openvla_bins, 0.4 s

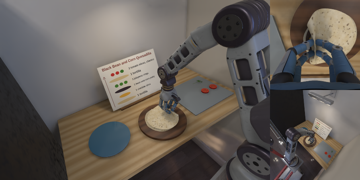R 195 113 910, 14 81 56, -86 38 -34, 1, tips 18 -8 145, 18 8 145, -18 8 145, -18 -9 145. Camera 698, -14 -81 -57

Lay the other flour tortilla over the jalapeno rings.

128 128 128 128 128 128 38 128 112 131 128 145 132 128 146 131 128 111 132
